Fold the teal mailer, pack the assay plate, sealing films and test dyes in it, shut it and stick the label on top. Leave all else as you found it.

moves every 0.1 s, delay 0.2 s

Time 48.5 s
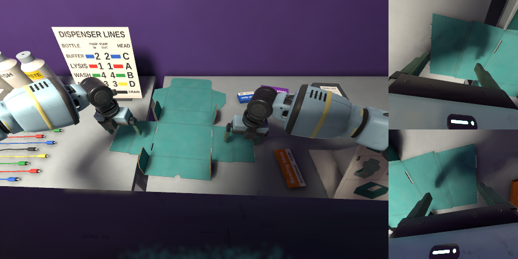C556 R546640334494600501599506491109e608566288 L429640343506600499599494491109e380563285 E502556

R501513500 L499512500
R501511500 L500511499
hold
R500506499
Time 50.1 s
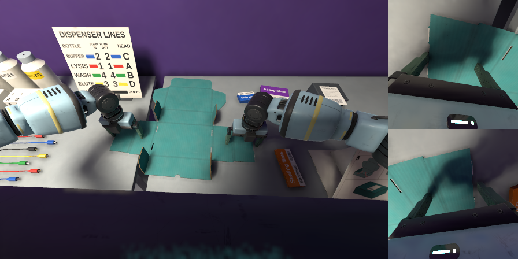C555 R548646335500600500600500491109e606569289 L429646344503600500600497491110e383566287 E502556

L507501499500500503500
R500507500499501497500 L507500499500500504500
L507498499500500504500
L508497499500500504500
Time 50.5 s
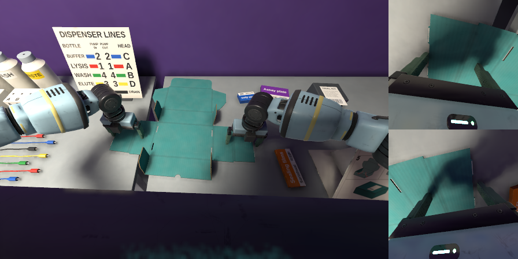C555 R549646335500600500600500491109e606569289 L430646344498600500600502491110e384566288 E502556

L508495499500500504500
L509492499499501501500
L510488500499501497500
L512486500499500494500
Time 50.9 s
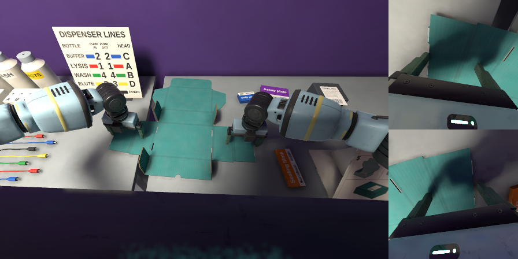C555 R549646335500600500600500491109e606569289 L430644343491600500599509492110e386565289 E502556

L513484500499500492500
L515484499499501491500
L516485499499501491500
L514491499
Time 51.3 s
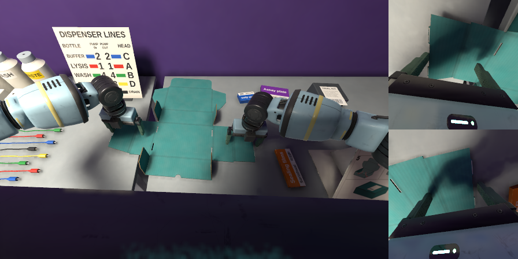C555 R549646335500600500600500491109e606569289 L432637343497600499600503492110e384563289 E502556

hold
hold
hold
hold
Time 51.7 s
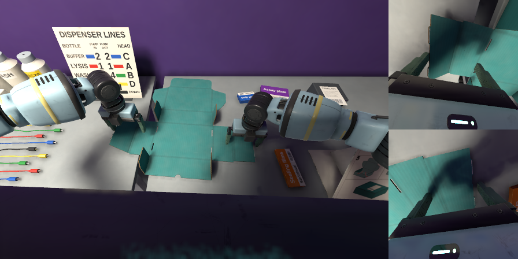C555 R548646335500600500600500491109e605569289 L435634343502600499600498492110e383562289 E502556

L505498500499500490500
L505493500498500483500
L504492500498500482500
L503491500498500482500
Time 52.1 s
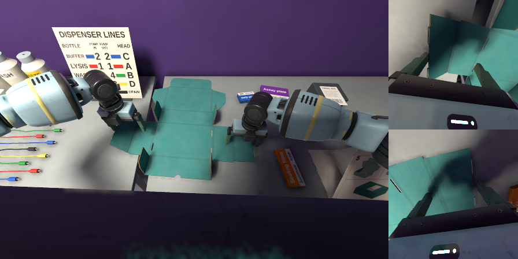C555 R548646335500600500600500491109e605569289 L435633343510599498599490492110e382562288 E502556

L503491500498500482500
L503492500499500484500e490500490
L502495501499500490500
hold
